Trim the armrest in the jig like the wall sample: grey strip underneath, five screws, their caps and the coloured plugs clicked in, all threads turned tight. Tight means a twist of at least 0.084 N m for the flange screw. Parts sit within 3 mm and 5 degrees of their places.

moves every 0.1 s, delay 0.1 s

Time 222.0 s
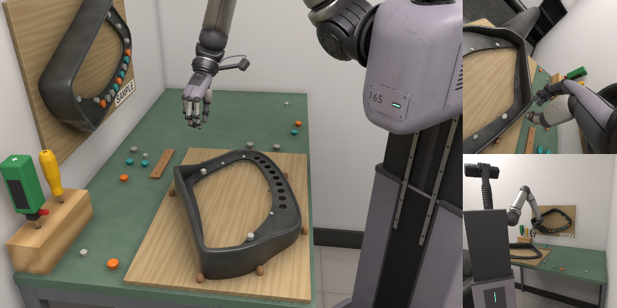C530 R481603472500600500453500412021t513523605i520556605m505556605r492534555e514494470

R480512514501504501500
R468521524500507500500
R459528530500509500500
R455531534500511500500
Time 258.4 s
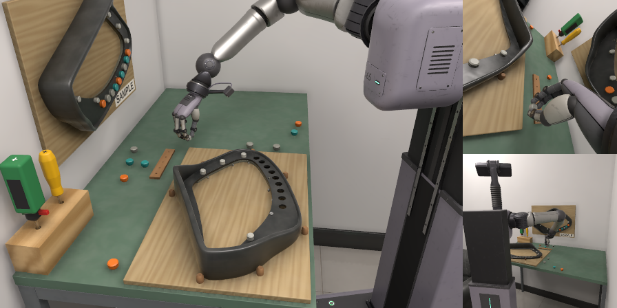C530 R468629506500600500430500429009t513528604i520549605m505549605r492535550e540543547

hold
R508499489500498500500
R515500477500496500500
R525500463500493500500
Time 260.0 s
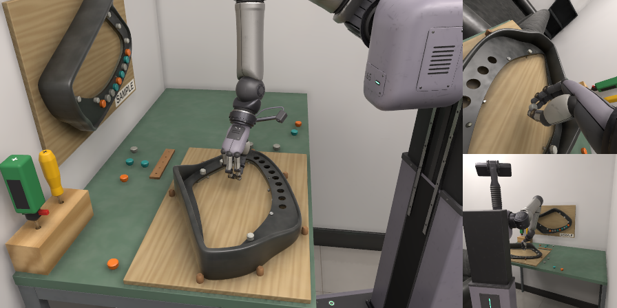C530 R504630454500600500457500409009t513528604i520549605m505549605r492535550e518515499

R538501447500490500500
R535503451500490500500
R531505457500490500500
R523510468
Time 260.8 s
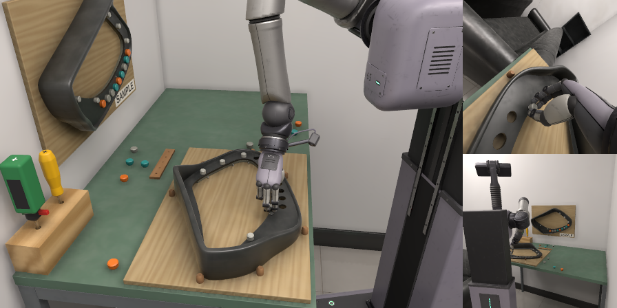C530 R521634430500600501472501404009t513528604i520549605m505549605r492535550e519518469

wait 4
R500500500
R500500501
hold
R500500500
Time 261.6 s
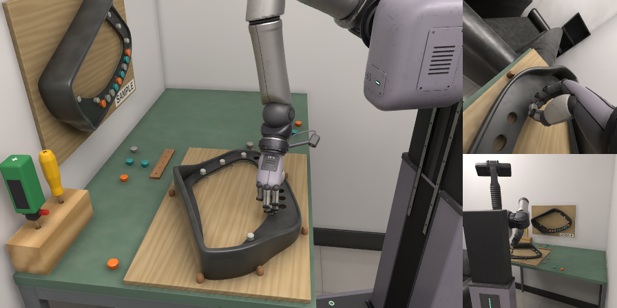C530 R521634430500600500472500404009t513528604i520549605m505549605r492535550e519518468

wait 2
R500502498
R500504498
R500505498
R500505499
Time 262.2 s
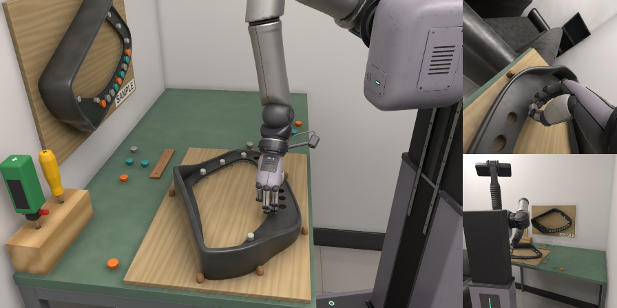C530 R521635430500600500472500404009t513528604i520549605m505549605r492535550e519519468

R500504499
hold
Rt500504499i500497499m500497498
Rt500505499
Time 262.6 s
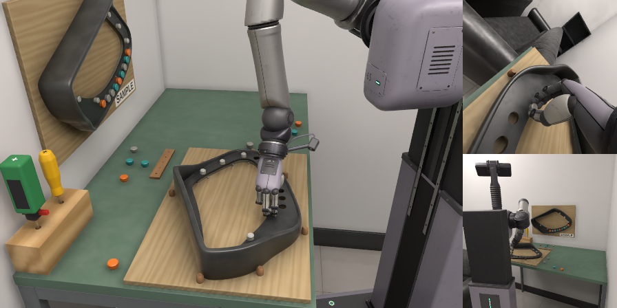C530 R521636429500600500472500404009t513528604i520548605m505549605r492535550e519520468

Ri499497499
Rt500506499m500498499
Rt500503500i500499500m500499500
Rt500500499i501500500m500500501
R500499500t500498500i501501500m500501500
Rt500497500i500503500m500503500
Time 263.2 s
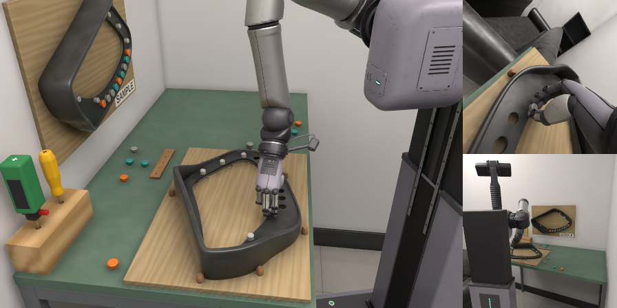C530 R521636429500600500472500404010t513527605i520549606m505549605r492535550e519520467

Rt500496500i500504500m500504499
Rt500493500i500509500m500508500r500500501
Rt500496500i500508500r500499503
R501500499i499506500m500505501r500499504
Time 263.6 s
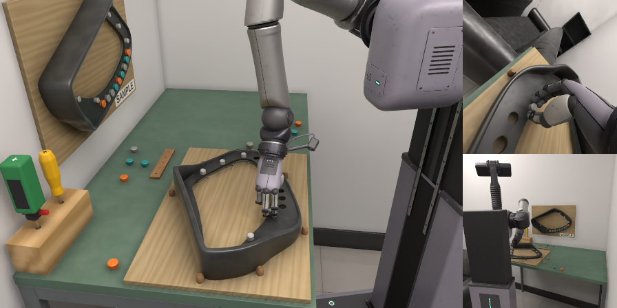C530 R521636429500600500472500404018t512523605i521553605m505553604r492535550e519520468

Rr500499504
Rm500501500
R500497500m500501500r500500502
R498492501
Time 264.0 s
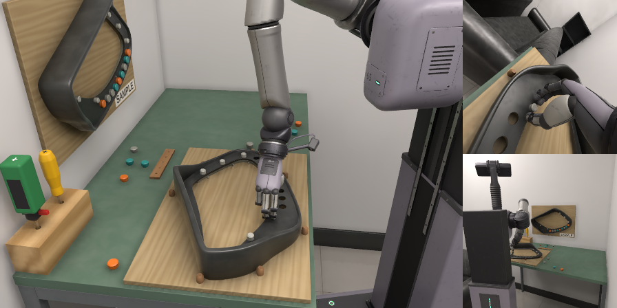C530 R521636429500600500472500404026t512520605i520559605m505558605r492534554e519520467

R491487505500502500500
R481485510500507500500
R468484516500513500500
R456484522500518500500
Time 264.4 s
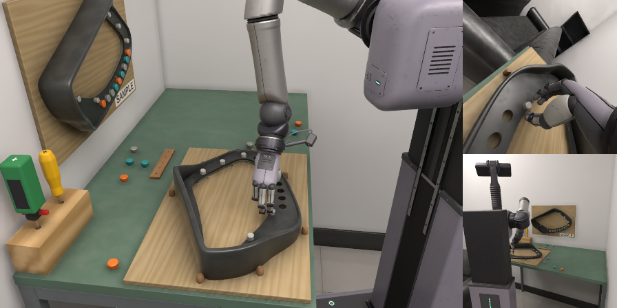C530 R518633431500600500470500405026t512520605i520559605m505558605r492534555e519517470

R447484526500522500500
R443484528500523500500
R442484529500523500500
R441483529500523500500
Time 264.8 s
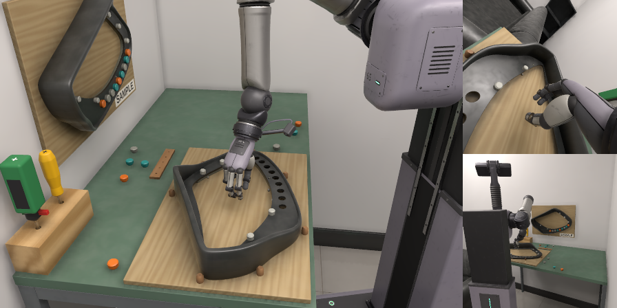C530 R502628438500600500449500414026t512520605i520559605m505558605r492534555e519513480

R442484529500523500500
R443485528500524500500
R444488528500523500500
R443491528500523501500
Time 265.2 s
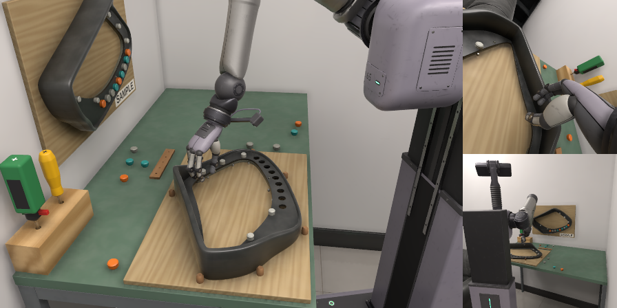C530 R482623448501600500428500431026t512520605i520559605m505558605r492534555e519512488

R442497529501522501500
R442503528501522501500
R443510528501522500500
R444515527500523500500
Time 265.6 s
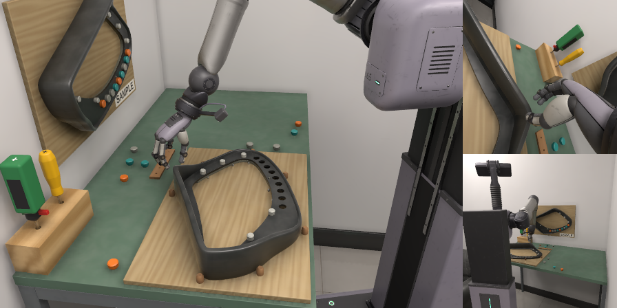C530 R462621458500600500412501452026t512520605i520559605m505558605r492534555e517515489

R444518528500523501500
R444520528500523501500
R448520526500522501500
R455520521501520501500
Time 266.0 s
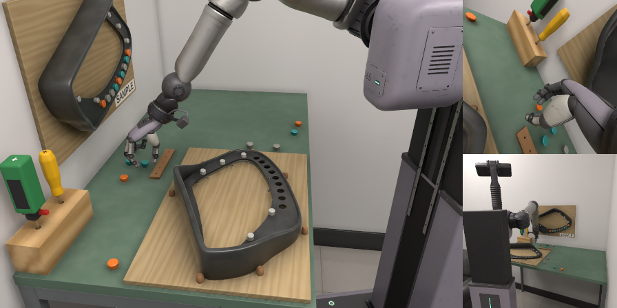C530 R443627468501600500403501477026t512520605i520559605m505558605r492534555e512527486

R467520515501515501500
R478522509
R488519505
R495512503500501501500
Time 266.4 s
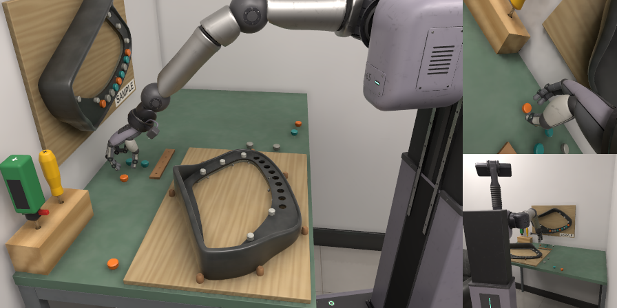C530 R430634474501600500400501496026t512520605i520559605m505559605r492534555e510543482

R498504501
hold
hold
hold
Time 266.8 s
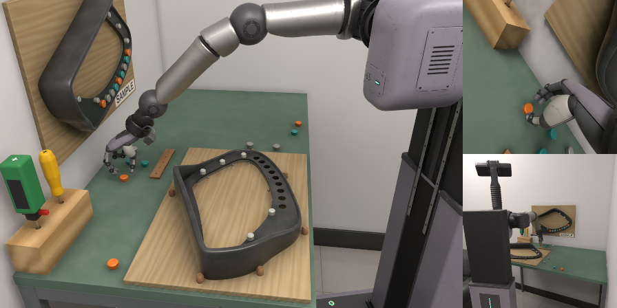C530 R428637475500600500400500497026t512520605i520559605m505559605r492534555e510548483

hold
hold
R502498499
hold
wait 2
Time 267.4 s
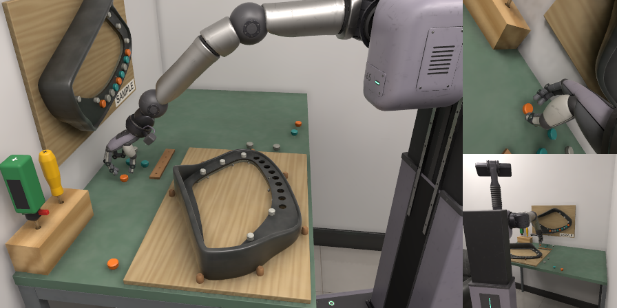C530 R428637475500600500400500497026t512520605i520559605m505559605r492534555e510548483

R501504499
R501509499
R501513499
R501512499
R501508499
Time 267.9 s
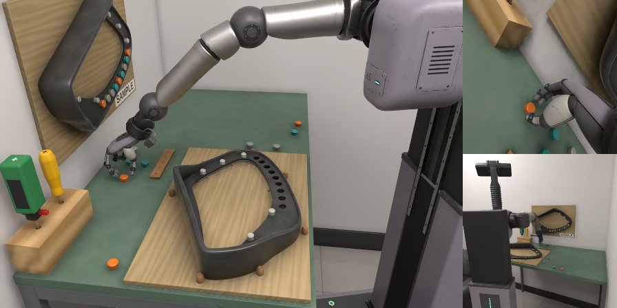C530 R428640474500600500400500497026t512520605i520559605m505559605r492534555e510550483

hold
hold
R501499500
hold
hold
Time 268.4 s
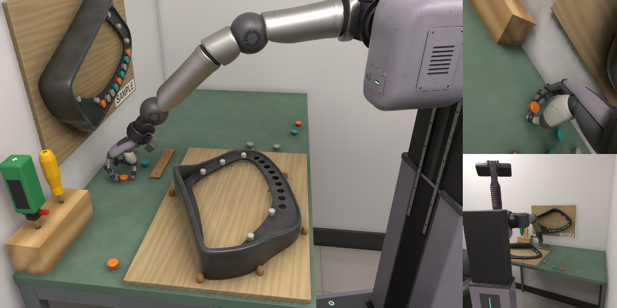C530 R428642474500600500400500497026t512520605i520559605m505559605r492534555e510553483

Rt500506500i500495500m500495500
hold
Ri500494500m500495500
Rt500505500i500494500m500495500
Rt500501500i500498500m500499500
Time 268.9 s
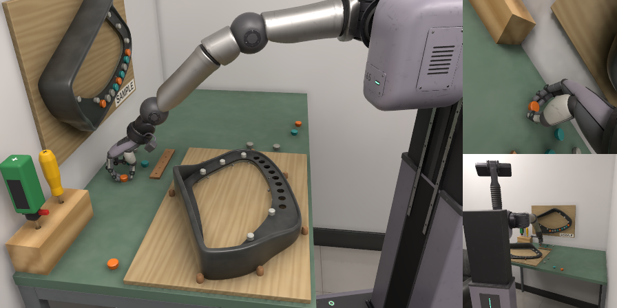C530 R428642474500600500400500497018t513524605i520554606m505555605r492534555e510553483

Rt501506498i500498499m500498499r500500499
Rt501511496i499497498m500497498r500500497
hold
Ri499495498m500495498
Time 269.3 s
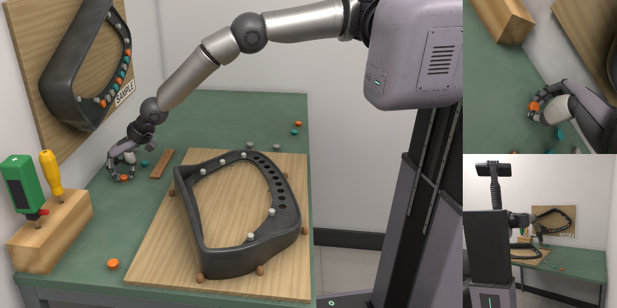C530 R428642474500600500400500497016t513526604i520553605m505554605r492534555e510553483

Rt500508498i499494499r500500498
R503496500r500500498
R508490501r500500498
R520486502500503500500
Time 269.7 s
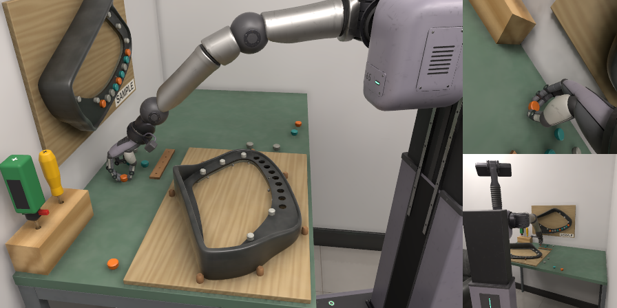C530 R428642475500600500400500497015t513526604i520553606m505554605r492534552e510553483

R535484504500509500500t501509498r500500498
R549485507500514500500
R558485511500517500500
R563485513500518500500r500501498
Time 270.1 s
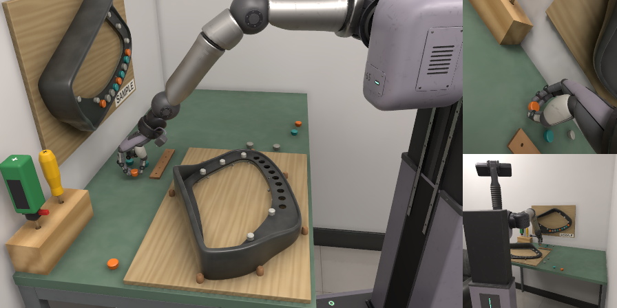C530 R437638476500600500400500504015t512526604i520553606m505553605r492534550e511539477

R565486514501519500500
R566486514501519499500
R566487513501518499500
R566488513500518499500r500501499e518473483
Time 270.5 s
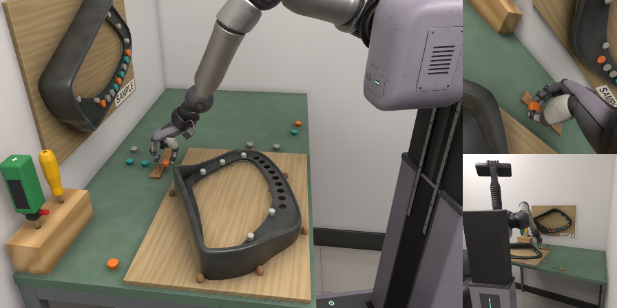C530 R458633480499600500403500525015t512526605i520553606m505553605r492535548e517525466

R566491513500518500500e514475494
R566494513500518500500e509477505
R566497513501518499500e504481514
R566499512501518499500e498485524
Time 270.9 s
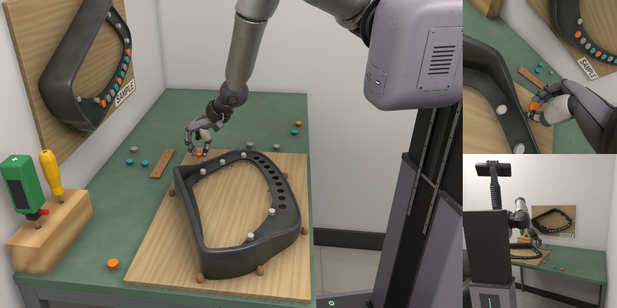C530 R480630485499600499411499545015t512526605i520553606m505553605r492536547e523517462

R566501511500518499500e495491525
R564502511500518499500e494498518
R561503511500516499500
R550506508500513499500
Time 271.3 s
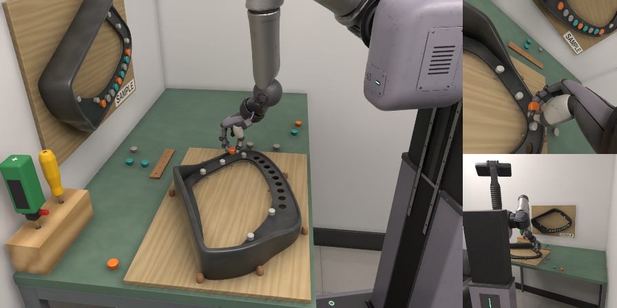C530 R502630489499600500422500563015t512526605i520553606m505553605r492536547e522513470

R534512505500508500500
R518514503500505500500
hold
hold
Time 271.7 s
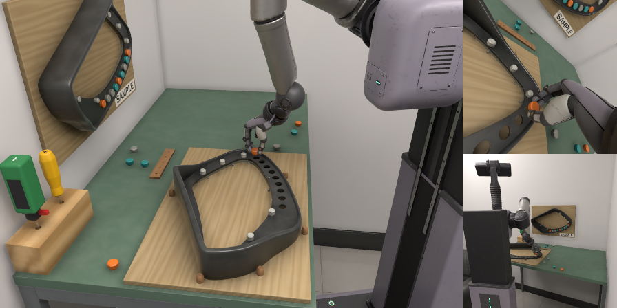C530 R515633492500600500430500571015t512526605i520553606m505553605r492536547e519518471

hold
R501500499
hold
hold
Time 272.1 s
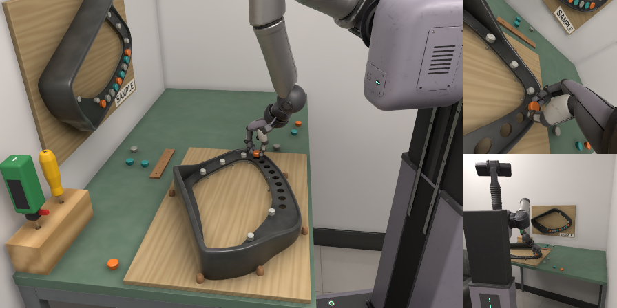C530 R516634492500600500431500572015t512526605i520553606m505553605r492536547e518519471

R500502499
R500504500
R500506500
R500506500
hold
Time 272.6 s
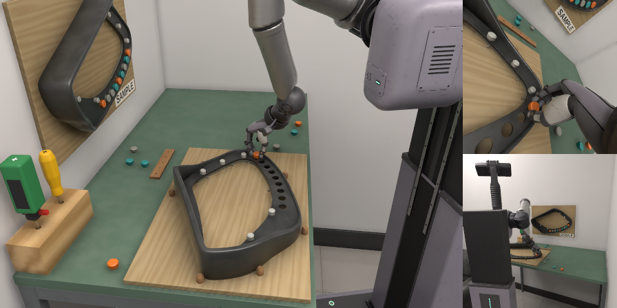C530 R516636492500600500431500572015t512526605i520553606m505553605r492536547e517521471

hold
hold
Rt501507498i500497499m500497499
Rt500502500i500499500m500499500
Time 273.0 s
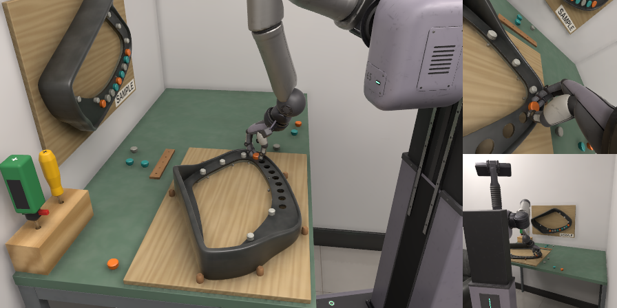C530 R516637492500600500431500572015t512526605i520553606m505553605r492536547e517522471

Rt500499500i500501500m500501500
R500500499t500498500i500502500m500502500
Rt500497500i500504500m500504500
Rt500496500i500505500m500505500
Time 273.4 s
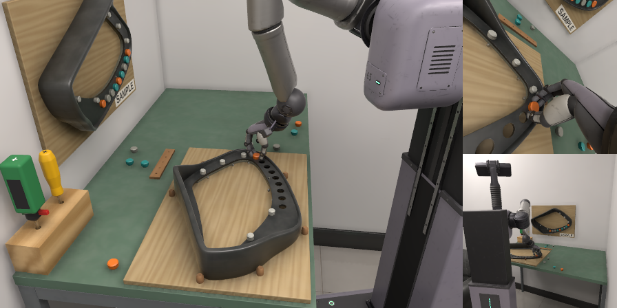C530 R516637492500600500431500572018t512524605i520554605m505555605r492536547e517522471

Ri500505500
Ri500505500m500503500
Rm500502500
hold
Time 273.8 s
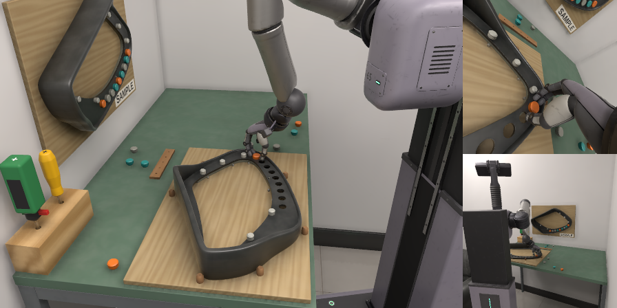C530 R516637492500600500431500572026t512520605i520558605m505559605r492536547e517522471

R501498500i500502501
R500493500
R499486500m500499500
R493482500500498500500i500499500r500499504
R484482500500495500500i500498499
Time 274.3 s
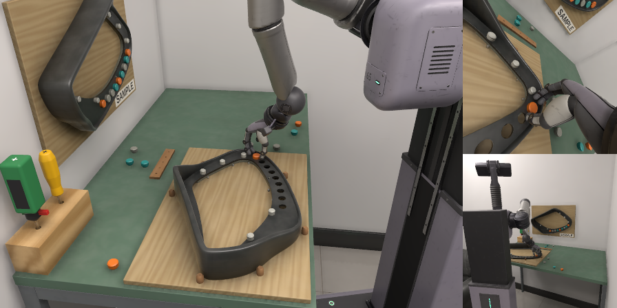C530 R516635492500600500431500572028t512520605i520561606m505560605r492536547e518520471

R471487501500490500500r500500505
R459493501500486500500r500499505
R448497502500482500500
R440499503501480500500r500499503
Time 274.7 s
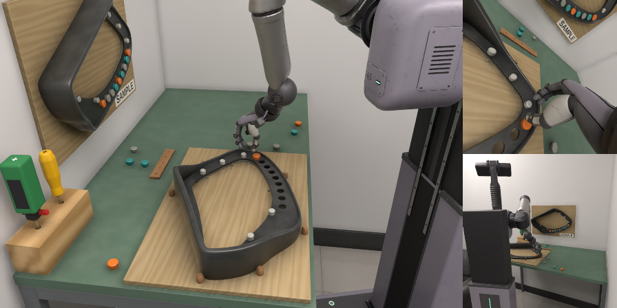C530 R507630492500600500424500565026t512520605i520559605m505559605r492535552e520514473

R436500503501479501500
R435501503500478501500
R435501503500478501500r500500501
R434500504500478500500
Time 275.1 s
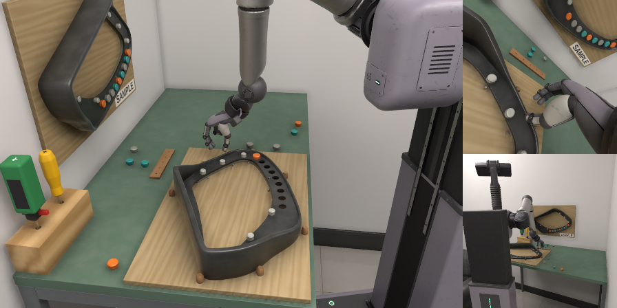C530 R487631493500600500411500546026t512520605i520559605m505559605r492534555e519514477

R434501503500478500500
R434500503500478500500
R435501503500478501500
R435501503500478501500
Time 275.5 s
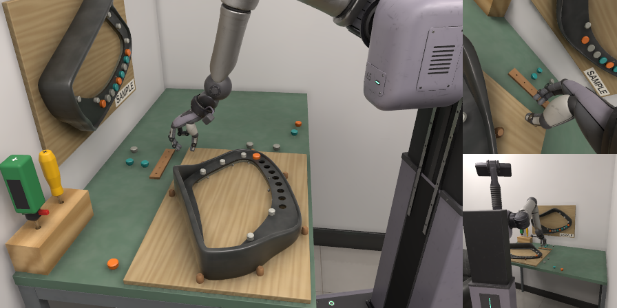C530 R464631494501600500402501521026t512520605i520559605m505559605r492534556e515519487

R435501503500478501500
R436501503500479501500
R443502503500480501500
R452504504500483501500
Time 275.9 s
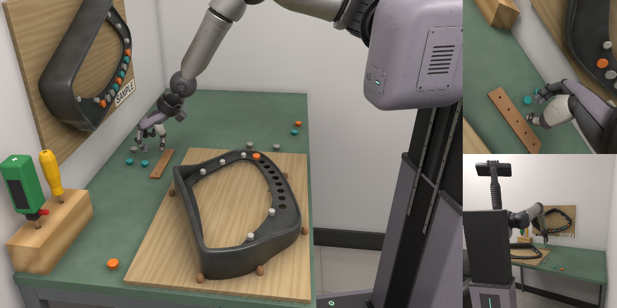C530 R442632494501600500400501495026t512520605i520559605m505559605r492534556e512531500

R466510504500488501500
R478514503
R489512502
hold
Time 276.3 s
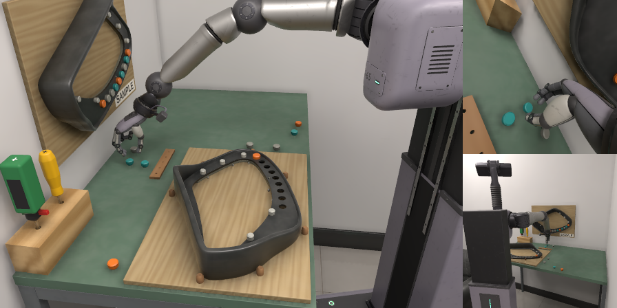C530 R428635496501600500402501479026t512520605i520559605m505559605r492534556e511549506

hold
hold
hold
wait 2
R500504499
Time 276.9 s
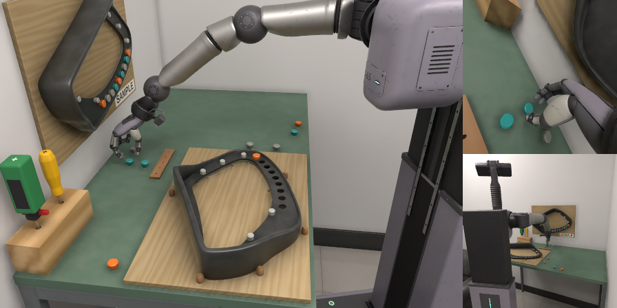C530 R427637496500600500402500479026t512520605i520559605m505559605r492534556e512553505

R500509499
R500512498
R500512499
R501508499
